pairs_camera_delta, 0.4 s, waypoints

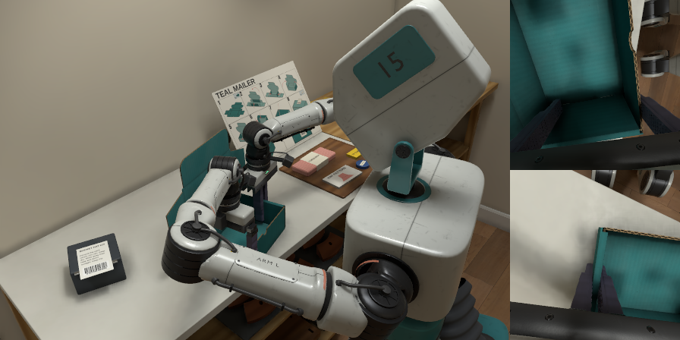R 18 130 1274, 5 85 52, -49 47 -73, 9. L -64 225 1118, 2 87 49, 85 25 -47, 121. Base. Camera 1606, -5 -85 -52

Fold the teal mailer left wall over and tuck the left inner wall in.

R: position x=+5 y=-3 z=+8 rotation rx=+0.1 ry=+0.9 rz=+0.2 grip=-9 | L: position x=-14 y=+12 z=-18 rotation rx=-2.4 ry=-2.1 rz=-1.2 grip=-1 | base forward=+0 left=+0 turn_left=+0.0
